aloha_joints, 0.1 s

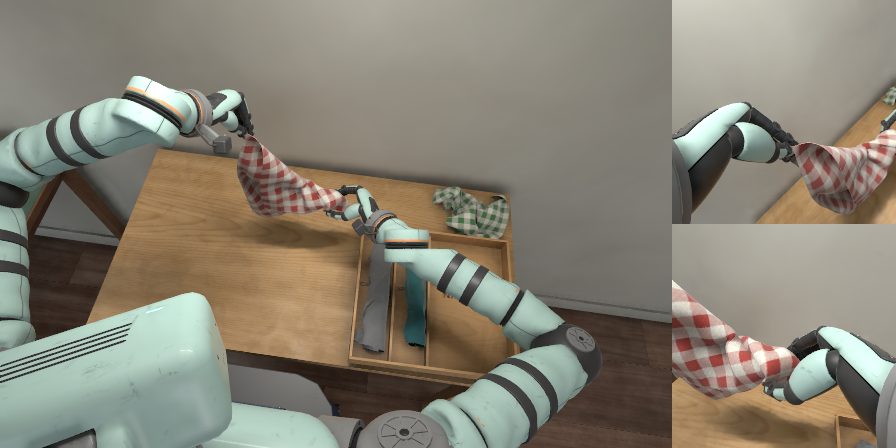R joints 50 64 -61 116 37 -30 120, 498 -98 222, 9 81 -57, 100 -8 3, 23, tips 13 22 104, 17 57 105, 3 58 105. L joints 81 49 -45 111 92 -102 99, 505 58 411, 10 -22 -97, -98 17 -14, 0, tips 12 -41 104, 19 -43 106, 3 -38 105. Torso joints 311. Base. Camera 52 -138 985, 47 3 -88, 14 -99 3
[1.421, 0.862, -0.780, 1.941, 1.612, -1.778, 1.722, 0.00, 0.012, -0.041, 0.104, 0.019, -0.043, 0.106, 0.003, -0.038, 0.105, 0.872, 1.120, -1.056, 2.022, 0.647, -0.520, 2.095, 0.28, 0.013, 0.022, 0.104, 0.017, 0.057, 0.105, 0.003, 0.058, 0.105, 0.311, 0.000, 0.000, 0.000]

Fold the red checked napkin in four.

[1.439, 0.859, -0.781, 1.932, 1.627, -1.787, 1.727, 0.00, 0.016, -0.067, 0.089, 0.015, -0.022, 0.095, 0.004, -0.030, 0.100, 0.852, 1.131, -1.047, 2.023, 0.639, -0.492, 2.093, 0.40, 0.013, 0.018, 0.104, 0.017, 0.061, 0.105, 0.003, 0.061, 0.105, 0.311, 0.000, 0.000, 0.000]
